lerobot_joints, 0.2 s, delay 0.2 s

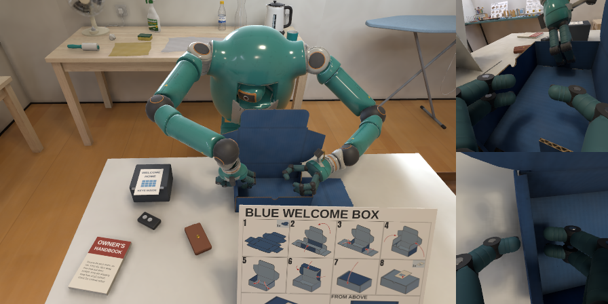R joints 101 48 -65 77 103 -94 -35, 526 -96 27, -34 18 -92, 9 98 16, 26, tips 0 -22 130, 12 21 130, -12 21 130. L joints 55 58 -32 103 -59 28 -163, 566 68 71, 37 -91 -19, -93 -34 -16, 37, tips 0 28 130, 12 -26 130, -12 -27 130. Torso joints 343. Base. Camera 1193 -158 734, -77 3 -64, 3 100 1
{"right_j1.pos": 101.0, "right_j2.pos": 47.5, "right_j3.pos": -64.8, "right_j4.pos": 76.5, "right_j5.pos": 103.0, "right_j6.pos": -94.3, "right_j7.pos": -35.2, "right_grip.pos": 21, "right_thumb_x.pos": 0.0, "right_thumb_y.pos": -22.2, "right_thumb_z.pos": 129.5, "right_index_x.pos": 11.5, "right_index_y.pos": 20.9, "right_index_z.pos": 130.3, "right_middle_x.pos": -11.5, "right_middle_y.pos": 21.3, "right_middle_z.pos": 130.3, "left_j1.pos": 54.7, "left_j2.pos": 57.7, "left_j3.pos": -32.0, "left_j4.pos": 102.9, "left_j5.pos": -58.9, "left_j6.pos": 27.7, "left_j7.pos": -163.2, "left_grip.pos": 30, "left_thumb_x.pos": 0.0, "left_thumb_y.pos": 28.0, "left_thumb_z.pos": 129.5, "left_index_x.pos": 11.5, "left_index_y.pos": -26.4, "left_index_z.pos": 130.5, "left_middle_x.pos": -11.5, "left_middle_y.pos": -26.6, "left_middle_z.pos": 129.9, "t1.pos": 343.0, "forward.pos": 0.0, "left.pos": 0.0, "turn_left.pos": 0.0}

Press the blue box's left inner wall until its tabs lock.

{"right_j1.pos": 94.8, "right_j2.pos": 51.2, "right_j3.pos": -57.3, "right_j4.pos": 74.9, "right_j5.pos": 112.3, "right_j6.pos": -91.0, "right_j7.pos": -38.9, "right_grip.pos": 21, "right_thumb_x.pos": 0.0, "right_thumb_y.pos": -21.9, "right_thumb_z.pos": 129.6, "right_index_x.pos": 11.5, "right_index_y.pos": 20.7, "right_index_z.pos": 130.3, "right_middle_x.pos": -11.5, "right_middle_y.pos": 21.4, "right_middle_z.pos": 130.3, "left_j1.pos": 53.2, "left_j2.pos": 55.8, "left_j3.pos": -30.6, "left_j4.pos": 101.8, "left_j5.pos": -57.8, "left_j6.pos": 28.8, "left_j7.pos": -166.0, "left_grip.pos": 29, "left_thumb_x.pos": 0.0, "left_thumb_y.pos": 27.7, "left_thumb_z.pos": 129.2, "left_index_x.pos": 11.5, "left_index_y.pos": -26.0, "left_index_z.pos": 131.1, "left_middle_x.pos": -11.5, "left_middle_y.pos": -26.4, "left_middle_z.pos": 131.3, "t1.pos": 342.7, "forward.pos": 0.2, "left.pos": 0.0, "turn_left.pos": 0.0}
